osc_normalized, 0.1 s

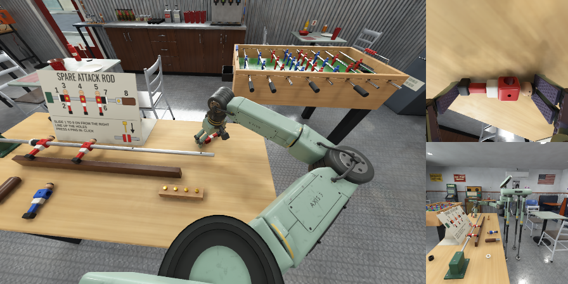R 697 71 11, 22 20 -96, -67 74 0, 114. Base. Camera 235 8 494, 67 7 -74, 10 -99 0

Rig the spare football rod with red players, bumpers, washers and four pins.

[-0.006, -0.007, 0.083, -0.002, 0.013, -0.055, -0.67, 0.000, 0.000, 0.000]
